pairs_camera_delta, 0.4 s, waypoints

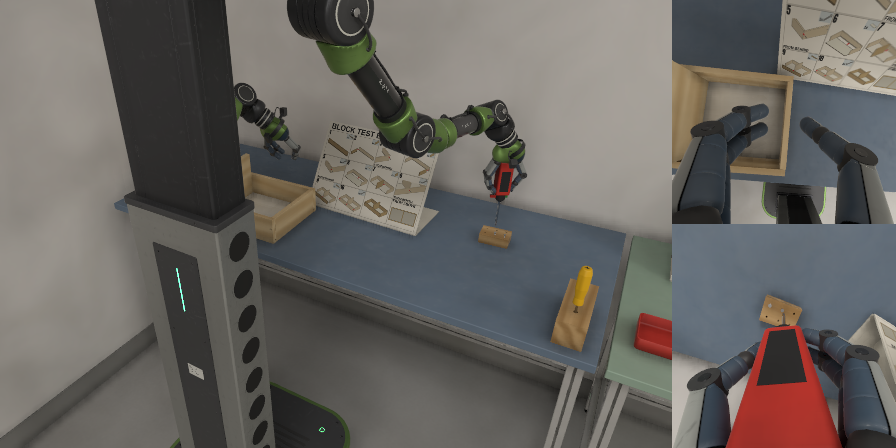R 491 -109 1590, 0 84 55, -100 0 1, 35, tips 0 -26 144, 12 26 146, -12 26 146. L -154 -217 1672, 25 53 81, 87 24 -42, 34, tips 0 26 145, 12 -25 147, -12 -25 147. Base. Camera 905, -1 -86 -50

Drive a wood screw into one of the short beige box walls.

R: position x=+1 y=+1 z=+1 rotation rx=+0.1 ry=+0.0 rz=-0.1 grip=-15 thumb thumb_x=+0 thumb_y=+40 thumb_z=-21 index index_x=+0 index_y=-34 index_z=-15 middle middle_x=+0 middle_y=-34 middle_z=-13 | L: position x=+0 y=+0 z=+0 grip=+1 thumb thumb_x=+0 thumb_y=+0 thumb_z=+0 index index_x=+0 index_y=+1 index_z=+0 middle middle_x=+0 middle_y=+0 middle_z=+0 | base forward=+0 left=+0 turn_left=+0.0
